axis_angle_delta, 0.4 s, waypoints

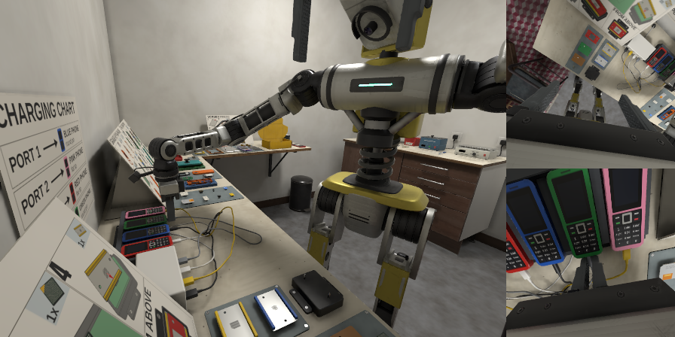R 446 -420 42, -2 1 -100, -36 -93 0, 7. L 447 58 448, 0 0 -100, 0 -100 0, 110. Base. Camera 736 181 380, -71 -65 -28, -68 73 2

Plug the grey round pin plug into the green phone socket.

right position: -0.2 0.0 0.0; rotation: -0.26 -0.96 -0.10 1.3; gripper: 0.0
left position: 0.2 -0.1 -0.1; rotation: 0.39 0.92 0.02 0.1
base: 0.0 0.0 0.0
